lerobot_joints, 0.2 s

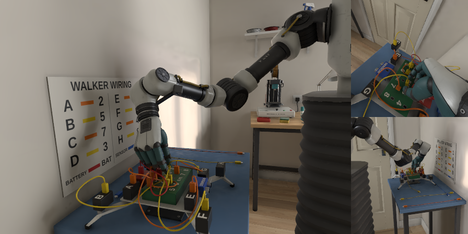R joints 35 33 68 59 -93 -29, 509 -389 107, -29 22 -93, 86 49 -15, 7, tips 15 32 124, 16 64 125, 6 43 74, -10 40 66, -21 39 60. Torso joints 399. Base. Camera 883 -24 324, -74 -65 -16, -66 75 -4
{"j1.pos": 34.8, "j2.pos": 33.0, "j3.pos": 68.2, "j4.pos": 59.1, "j5.pos": -92.6, "j6.pos": -28.9, "grip.pos": 7, "thumb_x.pos": 15.2, "thumb_y.pos": 32.1, "thumb_z.pos": 124.3, "index_x.pos": 15.6, "index_y.pos": 64.0, "index_z.pos": 125.0, "middle_x.pos": 5.8, "middle_y.pos": 43.5, "middle_z.pos": 74.2, "ring_x.pos": -9.9, "ring_y.pos": 40.0, "ring_z.pos": 66.2, "little_x.pos": -21.2, "little_y.pos": 39.4, "little_z.pos": 59.6, "t1.pos": 399.1, "forward.pos": 0.0, "left.pos": 0.0, "turn_left.pos": 0.0}

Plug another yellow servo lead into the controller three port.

{"j1.pos": 34.9, "j2.pos": 33.0, "j3.pos": 68.1, "j4.pos": 59.0, "j5.pos": -92.6, "j6.pos": -28.9, "grip.pos": 2, "thumb_x.pos": 15.2, "thumb_y.pos": 36.0, "thumb_z.pos": 124.3, "index_x.pos": 15.6, "index_y.pos": 61.1, "index_z.pos": 125.0, "middle_x.pos": 5.6, "middle_y.pos": 43.6, "middle_z.pos": 74.2, "ring_x.pos": -9.9, "ring_y.pos": 40.0, "ring_z.pos": 65.9, "little_x.pos": -21.0, "little_y.pos": 39.4, "little_z.pos": 59.7, "t1.pos": 399.1, "forward.pos": -0.2, "left.pos": 0.0, "turn_left.pos": 0.0}
